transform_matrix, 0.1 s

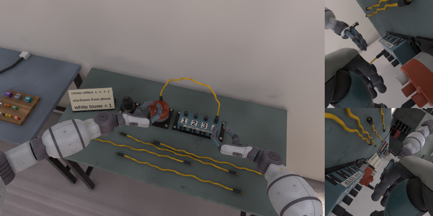R 748 -260 149, 87 49 -8, -50 86 -11, 19, tips 22 38 154, 34 78 155, 9 78 155. L 778 79 166, 96 -29 -2, 29 95 14, 20, tips 21 -37 153, 34 -78 155, 9 -78 154. Camera 143 -172 1149, 53 17 -83, 29 -96 -2
right matrix: -0.015 -0.500 0.866 0.748 -0.134 0.859 0.494 -0.260 -0.991 -0.109 -0.080 0.149; gripper: 0.019; thumb: 0.022 0.038 0.154; index: 0.034 0.078 0.155; middle: 0.009 0.078 0.155
left matrix: 0.021 0.288 0.957 0.778 0.137 0.948 -0.289 0.079 -0.990 0.137 -0.020 0.166; gripper: 0.020; thumb: 0.021 -0.037 0.153; index: 0.034 -0.078 0.155; middle: 0.009 -0.078 0.154

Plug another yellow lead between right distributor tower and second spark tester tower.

right matrix: -0.027 -0.563 0.826 0.734 -0.229 0.808 0.543 -0.263 -0.973 -0.175 -0.151 0.157; gripper: 0.020
left matrix: 0.023 0.417 0.909 0.764 0.235 0.881 -0.410 0.085 -0.972 0.223 -0.077 0.167
